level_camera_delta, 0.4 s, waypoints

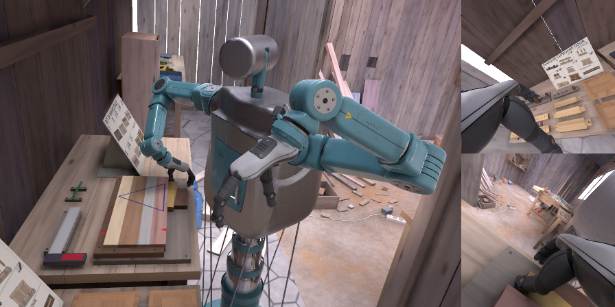R -143 749 1330, 5 99 16, 99 -7 12, 49, tips 32 14 124, 21 78 126, 4 79 125. L 58 342 533, 0 100 0, 84 0 54, 96, tips 15 12 123, 21 -106 124, 4 -106 125. Base. Camera 788, 4 41 91, 100 -9 0

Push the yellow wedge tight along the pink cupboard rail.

R501499482499498500498t474502500i500500500m500500500 L500501497500500500500 B500500500
